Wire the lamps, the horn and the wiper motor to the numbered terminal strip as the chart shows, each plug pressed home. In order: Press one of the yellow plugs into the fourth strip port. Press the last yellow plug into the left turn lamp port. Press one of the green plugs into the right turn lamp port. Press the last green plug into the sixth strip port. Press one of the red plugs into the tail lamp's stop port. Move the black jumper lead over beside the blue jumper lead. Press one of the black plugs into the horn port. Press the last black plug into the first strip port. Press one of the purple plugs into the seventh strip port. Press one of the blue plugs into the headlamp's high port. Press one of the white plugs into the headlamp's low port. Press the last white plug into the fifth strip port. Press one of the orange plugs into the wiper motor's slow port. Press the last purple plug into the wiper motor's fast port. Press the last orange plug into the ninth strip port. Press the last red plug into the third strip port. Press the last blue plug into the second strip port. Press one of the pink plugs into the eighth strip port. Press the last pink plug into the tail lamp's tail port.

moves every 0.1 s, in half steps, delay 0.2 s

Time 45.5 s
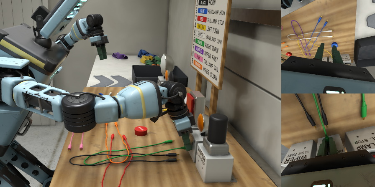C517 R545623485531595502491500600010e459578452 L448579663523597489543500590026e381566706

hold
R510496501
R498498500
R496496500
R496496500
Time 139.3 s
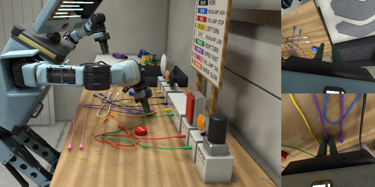C517 R512631581532595492526500597010e462568516 L445579712523597489544500590026e378566755

R501486502
R500470500
R498456501
R498446501
R500442500e497470499
R499454498e496472500
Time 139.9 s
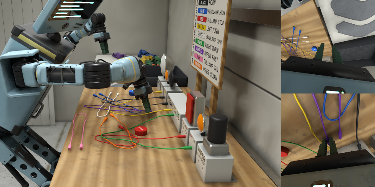C517 R512625581532594492526500597010e462565516 L445579712523597489544500590026e378566755

R500470500
R500488500
hold
hold
hold
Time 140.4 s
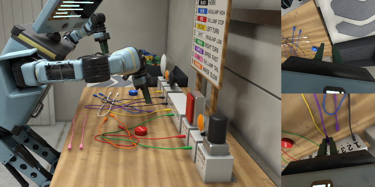C517 R512615581532595492526500597010e461560516 L445579712523597489544500590026e378566755

R505490493500496500500
R513478482500492500500
R525466465500486500500
R532464449499478498500
R543474435499470498500
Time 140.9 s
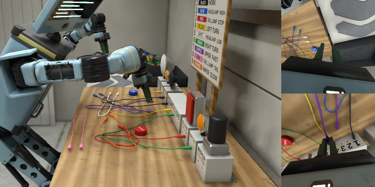C517 R513612579532594493523500597010e460559514 L445579712523597489544500590026e378566755

R552490426500468500500e478504457
R548516432500472500500
R540538448499476498500
R530552466499484498500
R522552482500492500500
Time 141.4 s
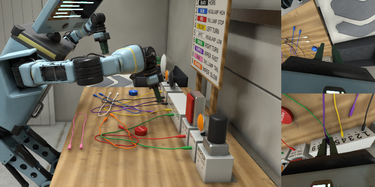C517 R525608563532595501498500600010e455560504 L445579712523597489544500590026e378566755

R513546495
R507536501
R503522501
R502514499
hold
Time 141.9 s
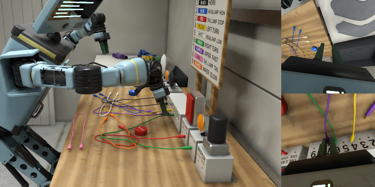C517 R530621558532595503490500599010e456567503 L445579712523597489544500590026e378566755

hold
hold
R509502495
R519504488
R518504491
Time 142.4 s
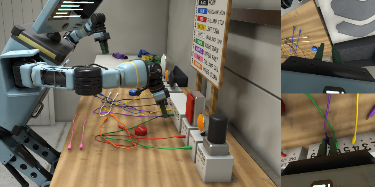C517 R530623558532595503490500600010e456568503 L445579712523597489544500590026e378566755

R512504498
R510504502
R512504501e505496509
R513502500
R519502502
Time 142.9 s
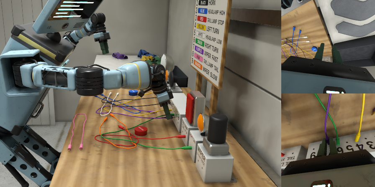C517 R534624556532595503490500600010e457569505 L445579712523597489544500590026e378566755

R523502501501500497500
R523502501
R528502501
R528502501
R528504501
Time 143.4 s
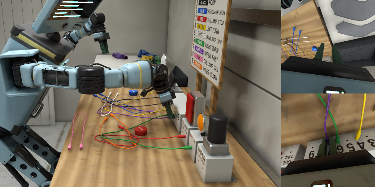C517 R537623557532595504490500599010e458568508 L445579712523597489544500590026e378566755

hold
hold
hold
R526502502
R529502503
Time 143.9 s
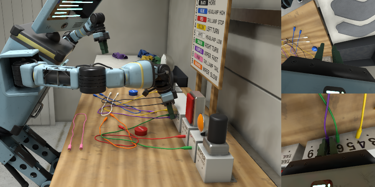C517 R538624557530595503490500599010e459569509 L444579712523597489544500590026e378566755

R529500503
hold
hold
R510502502
R498502501
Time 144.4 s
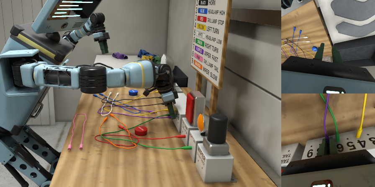C517 R538624557530595503490500599010e460569510 L444579712523597489544500590026e378566755

R496502502
hold
hold
hold
R496500502500500500510
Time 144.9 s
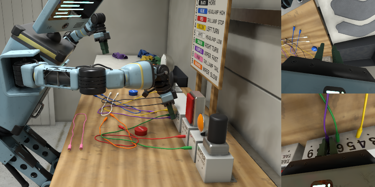C517 R538624557533594503490500600010e459569508 L445579712523597489543500590026e378566755

R496500502500500500509
hold
hold
L500500500500502500500
R500494500 L499504494500510500500
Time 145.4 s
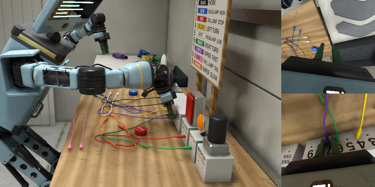C517 R538624557533594503490500600019e458569508 L445579712523597489544500590026e378566755

R497482499 L498508488500520500500
R490466498500498500500 L497512477499536498500
R483450493498496501507e492470488 L497516468501550497500
R471434488499496503500 L497522459499564498500
R459422481501494502500 L496526453499574498500
